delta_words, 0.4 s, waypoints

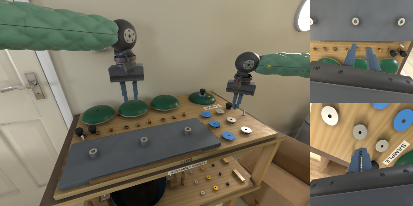R 382 357 610, 0 100 1, -87 0 50, 6. L -98 228 467, 1 100 -1, -100 1 -6, 26. Base. Camera 455, -2 47 88, 100 4 0

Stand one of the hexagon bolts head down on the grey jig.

R left 123 up 23 near 60 ccw 9 close 6 L left 134 down 78 away 5 tipaway 0 B500500500
